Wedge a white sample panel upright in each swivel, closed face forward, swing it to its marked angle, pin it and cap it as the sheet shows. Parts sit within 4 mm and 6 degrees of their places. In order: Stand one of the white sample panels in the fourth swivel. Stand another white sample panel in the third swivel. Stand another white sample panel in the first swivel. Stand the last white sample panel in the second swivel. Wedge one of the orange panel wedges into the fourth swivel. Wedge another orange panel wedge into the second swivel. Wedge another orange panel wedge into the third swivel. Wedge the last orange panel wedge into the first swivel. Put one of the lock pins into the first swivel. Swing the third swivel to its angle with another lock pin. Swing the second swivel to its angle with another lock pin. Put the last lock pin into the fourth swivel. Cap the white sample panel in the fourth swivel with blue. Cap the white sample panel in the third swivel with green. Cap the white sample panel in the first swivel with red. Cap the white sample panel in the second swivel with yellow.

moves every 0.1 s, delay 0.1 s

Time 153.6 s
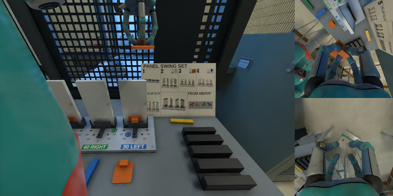C532 R600543213500600501412500452036t500476623i525500623m500525623r475500623e606485142 L491504337504596474484527595011t500514622i518500623m500489622r484500623e417470351 E549531

B500502545
R500499501 B500503552
L499499500 B500504559
R499499500 Li459501465m500537463r541501464 B500506565
Li459501465r541501464 B500508569
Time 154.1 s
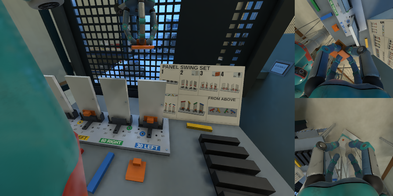C532 R600543213500600501412500452036t500476623i525500623m500525623r475500623e605486141 L491504337504596474484527595011t500514622i518500623m500489622r484500623e419469352 E549531

Li459501465r541501464 B500510574
R500499501 Li459501465r541501464 B500511577
L499499500i459501465r541501464 B500513577
Li459501465r541501464 B500516577
Li459501465r541501464 B499519575
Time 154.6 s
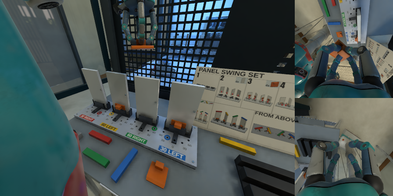C531 R600543213500600501412500452036t500476623i525500623m500525623r475500623e608486145 L491504337504596474484527595011t500514622i518500623m500489622r484500623e415469350 E549531

L500499501i459501465r541501464 B498521574
Li459501465r541501464 B498523574
Li459501466r541501465 B498526573
Li459502466r541502465 B498528566
Li459502465r541502464 B497531563
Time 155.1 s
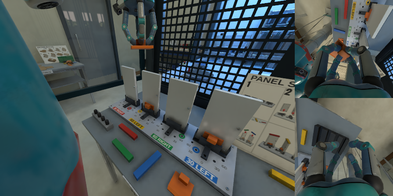C532 R600543213500600501412500452036t500476623i525500623m500525623r475500623e608486144 L491504337504596474484527595011t500514622i518500623m500489622r484500623e415469350 E549531

Li459502465r541502464 B497533554
Li459502465r541502464 B497536548
Li459502466r541502465 B497537546
L500499500i459502466r541502465 B498539541
Li459502466r541502465 B498540538
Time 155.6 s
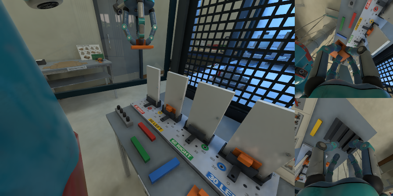C532 R600543213500600500412500452036t500476623i525500623m500525623r475500623e606486143 L491504337504596474484527595011t500514622i518500623m500489622r484500623e416469350 E549531

Li459502466r541502465 B500541530
R499499498 Li459502466r541502465 B501542524
Li459502466r541502465
L501499500i459502466r541502465
Li459502466r541502465
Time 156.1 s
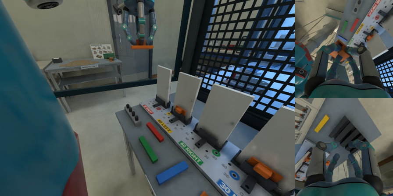C532 R600543213500600501412500452036t500476623i525500623m500525623r475500623e605486141 L491504337504596474484527595011t500514622i518500623m500489622r484500623e418469352 E549531

Li459502466r541502465
Li459502466r541502465
Li459502466r541502465
Li459502466r541502465
Li459502466r541502465
